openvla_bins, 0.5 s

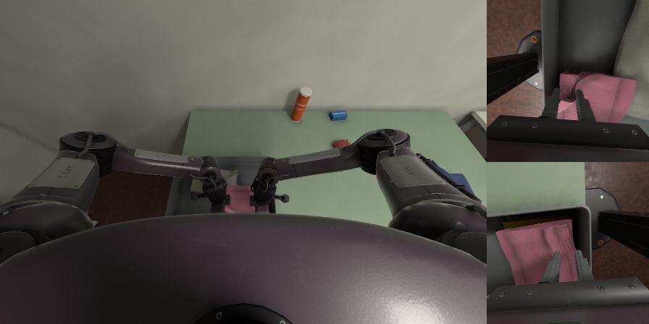R 68 211 732, -2 57 82, -1 82 -57, 24. L -95 208 732, 3 58 82, 1 -82 58, 26. Base. Head 0 62. Camera 843, 0 -47 -88

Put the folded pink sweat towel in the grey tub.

142 105 111 138 121 132 56 118 106 113 137 134 123 61 128 128 128 128 128
